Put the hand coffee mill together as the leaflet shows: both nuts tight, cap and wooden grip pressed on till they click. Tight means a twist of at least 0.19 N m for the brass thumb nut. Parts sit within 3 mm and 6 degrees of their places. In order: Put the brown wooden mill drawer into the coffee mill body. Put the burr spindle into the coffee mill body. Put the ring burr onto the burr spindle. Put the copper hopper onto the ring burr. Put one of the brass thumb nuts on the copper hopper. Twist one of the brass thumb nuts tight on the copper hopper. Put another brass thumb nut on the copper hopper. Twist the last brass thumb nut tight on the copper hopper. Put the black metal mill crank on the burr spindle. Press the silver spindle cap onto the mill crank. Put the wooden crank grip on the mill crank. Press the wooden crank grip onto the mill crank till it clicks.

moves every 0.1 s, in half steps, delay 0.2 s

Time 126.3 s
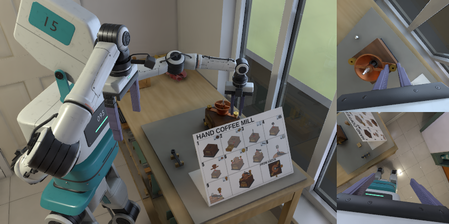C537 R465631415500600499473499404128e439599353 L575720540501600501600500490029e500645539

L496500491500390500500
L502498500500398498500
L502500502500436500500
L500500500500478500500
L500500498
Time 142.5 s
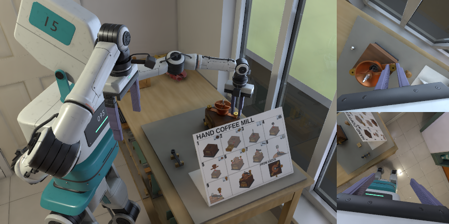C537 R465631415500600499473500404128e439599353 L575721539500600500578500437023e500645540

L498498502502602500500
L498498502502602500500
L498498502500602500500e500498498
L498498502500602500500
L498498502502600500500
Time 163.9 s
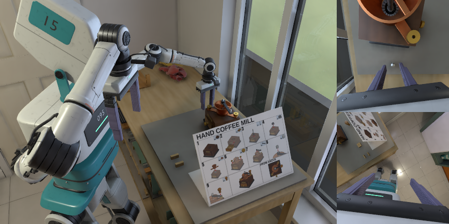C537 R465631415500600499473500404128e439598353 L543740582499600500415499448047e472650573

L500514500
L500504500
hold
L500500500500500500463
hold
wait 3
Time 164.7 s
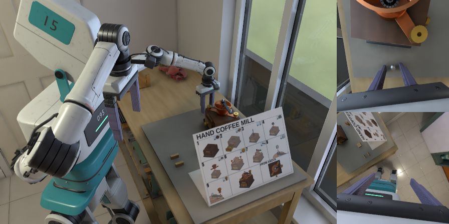C537 R464631415500600499473500404128e439598353 L543745582499600500415500448047e473652572

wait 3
L500500500500500500493
hold
hold
L500478500
L500452498
L504428489500502500500
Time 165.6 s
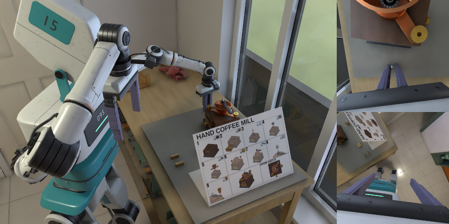C537 R464631415500600499473500404128e439598353 L543745582499600500415500448017e473652572

L508416481500504500500
Re500500502 L514412470500508500500e502474498
L519416461500510502500
L521420449500512502500
L524426444500512502500
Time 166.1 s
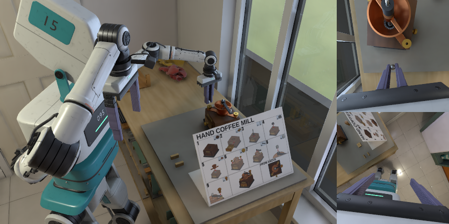C537 R464631415500600499473499404128e439599353 L546724577500600500412500452017e472645574

L527432438500512500500
L528436434500514500500
L531438433500516500500
L531444433500516500500e537470461
L527462440500514500500e530474464
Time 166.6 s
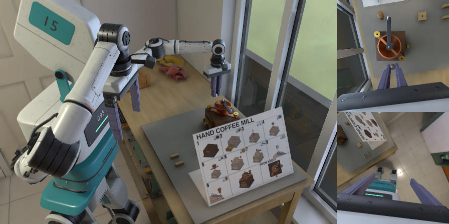C537 R464631415500600499473499404128e439599353 L553704560500600501407500463017e480640567

L522482454500510500500
L512506472500506500500
L505520487
L503518497498502500500
hold
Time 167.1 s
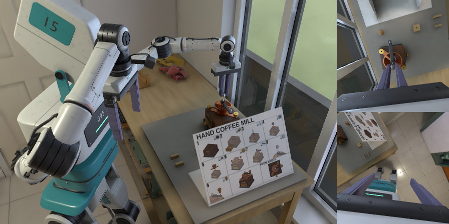C537 R464631414500600499473500404128e439599353 L559698548499600501404500473017e485637560

L500500500
hold
hold
L498502500
L498504500
L500508500
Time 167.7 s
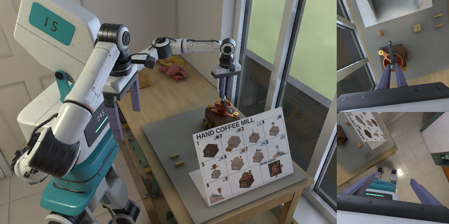C537 R464631415500600499473500404128e439599353 L559700548500600500404500473017e485637560

L500510500
L500510500
L500508500
L500508500
L500508500
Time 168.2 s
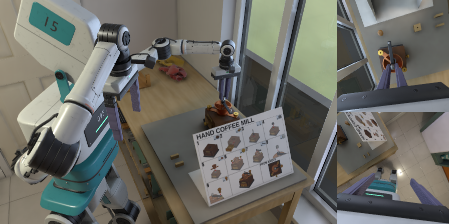C537 R464631415500600499473500404128e439599353 L559702548500600500404500473017e485638561

L500510500
L500510500
L500514500
L500516502
L500516502
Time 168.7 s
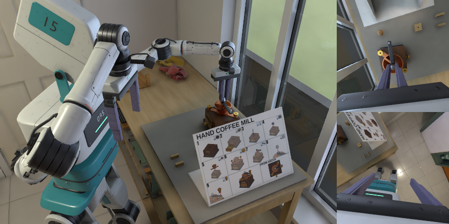C537 R464631414501600499473500404128e439599353 L559703548500600500404500473017e485638561

L498514502
L498510502
L498506502
L500504502
hold
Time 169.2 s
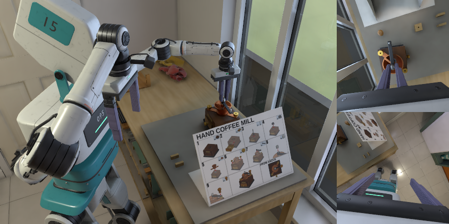C537 R464631414500600499473500404128e439599353 L559704547501600500404501473017e485639561

hold
L498504500502500500523
hold
hold
hold
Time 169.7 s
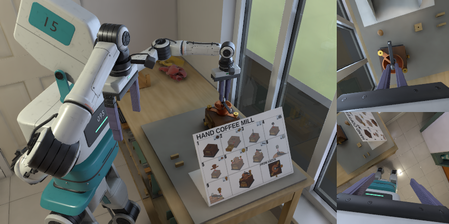C537 R464631414500600499473500404128e439599353 L559704547500600500404500473017e485639561

hold
hold
L500496500
L500480500
L503462497498496500500
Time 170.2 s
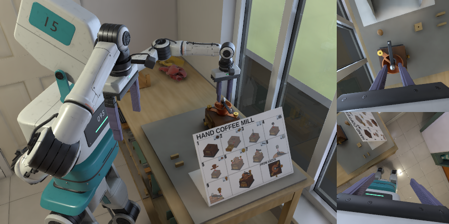C537 R464631415500600499473500404128e439599353 L559704548500600501404500473040e485639561

L510462484496484499500
L517472467496470499522
L527490449494456499500e521488470
L534506438493446496500e523492468
L538514435491442494500
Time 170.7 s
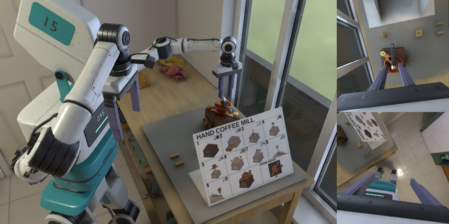C537 R464631415500600499473499404128e439599353 L561697544501600499408500462040e487636558

L538522435491440492500
L539532433493440492500
L539544433493442492500
L535558442493448492500
L528572453495456493500e515520477
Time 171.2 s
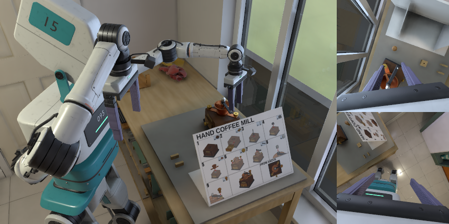C537 R464631415500600499473499404128e439599353 L571701526508599494441500419062e493637550

L522582466497468493500
L513582478499480496500
L506566491500490498500
L503544497500496498500
L500522498
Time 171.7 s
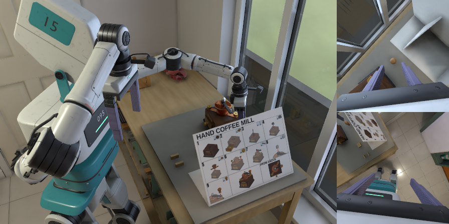C537 R465631415500600499473500404128e439599353 L579723514516599496475500403062e498645543

hold
hold
hold
hold
L504516499498500500500
L509534498
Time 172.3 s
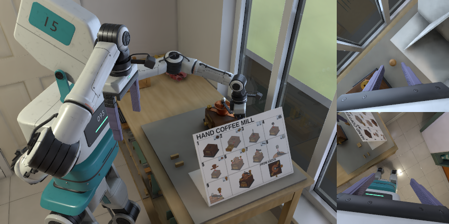C537 R464631415500600499473500404128e439599353 L579727514517599496476500403062e498647543

L511544498
L509544498
L507540497
L504532499
L504516499
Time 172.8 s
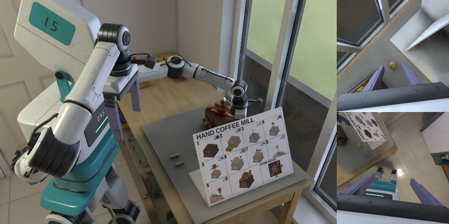C537 R465631415500600499473500404128e439599353 L581737513516599495476499403062e500653538

L502504500500500498500
hold
L500500502500500500463
hold
hold
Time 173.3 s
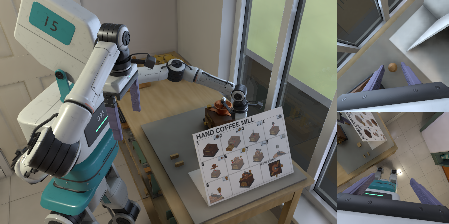C537 R464631415500600499473500404128e439599353 L581740513517598495476500403062e500654538

hold
hold
hold
hold
hold
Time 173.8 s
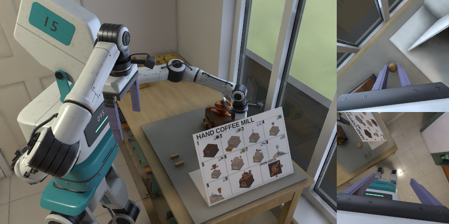C537 R464631415500600499473500404128e439599353 L581740513517598495476499403031e500654538

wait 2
L500476500e499480504
L498448500
L495424505
L490412508
L483406515
L477406520e478450534
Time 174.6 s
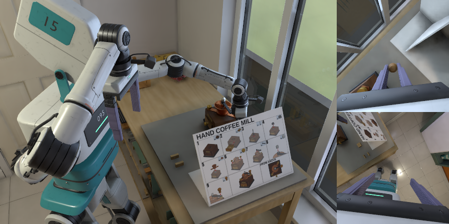C537 R464631415500600499473500404128e439599353 L581728514517598495476500403031e498646542

L470408524
L465412529500502502500
L462418533
L460426534
L465444531
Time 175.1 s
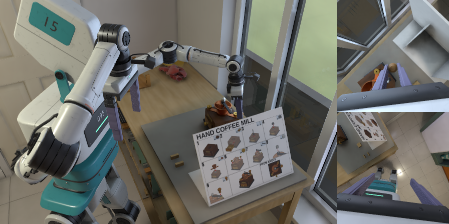C537 R464631414500600499473500404128e439599353 L574705520518598495476500403031e492637551

L472468525
L483498515
L492518507
L497518503
hold
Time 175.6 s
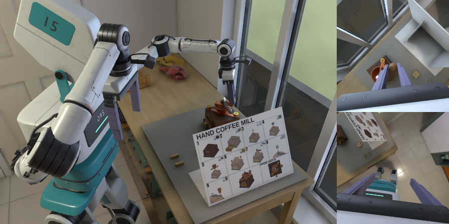C537 R464631415500600499473500404128e439599353 L565693527517598495475499403031e485634560

hold
hold
hold
L500504498
L500508498
L500510498
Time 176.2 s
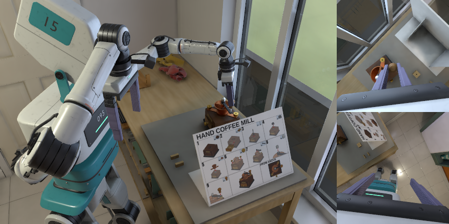C537 R464631415500600499473500404128e439599353 L565695527517598495475499403031e485635560

L500512500
L500514500
L500514500
L500514500
L498514500
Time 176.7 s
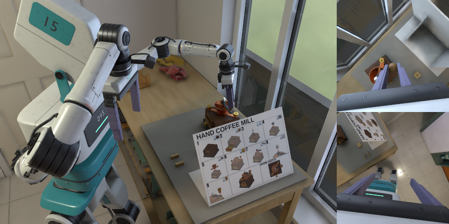C537 R464631415500600499473500404128e439599353 L565699527517598495475499403031e485636561

L498508500
hold
hold
L500500500500500500521
hold
hold
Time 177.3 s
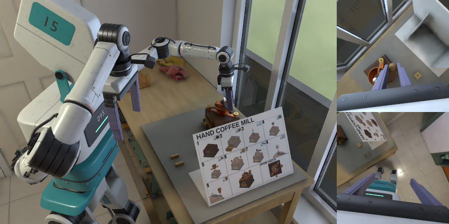C537 R464631415500600499473500404128e439599353 L565700527517598495475499403031e485637561

hold
hold
hold
L500488500e498486498
L500464500e499480496
L498454500509504498500
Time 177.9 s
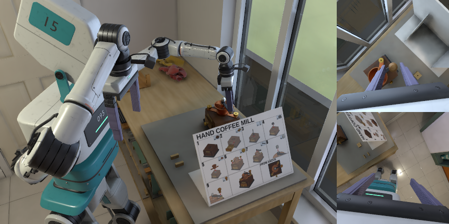C537 R464631415500600499473500404128e439599353 L565700527517598495475499403052e485637561

L494466501521510496500
L490484500537518491500
L484500499550524488500
L482510498557528483518
L484516499560528478500
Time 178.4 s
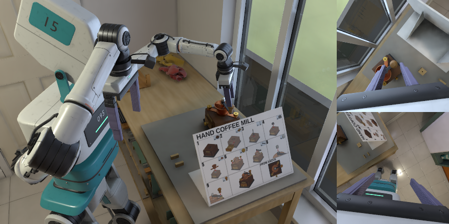C537 R465631415500600499473499404128e439599353 L563692527522597513466520408052e485632559

L486520499559526474500e512492482
L487520495555526471500e515492477
L487518493554526467500
L488518491553526464500e529524469
L488516489548526459500e532540466
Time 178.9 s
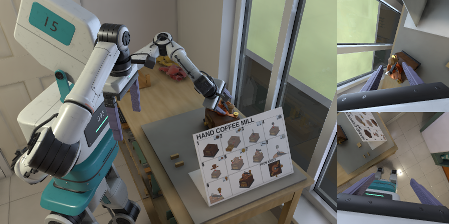C537 R464631415500600499473499404128e439599353 L559697526551569552458573445070e488629555

L488516487544526456500e533548460
L489514485540524455500e530566464
L493510486534520456500e525574469
L498508491524516466500e515558479
L508504500513512478500e506532491
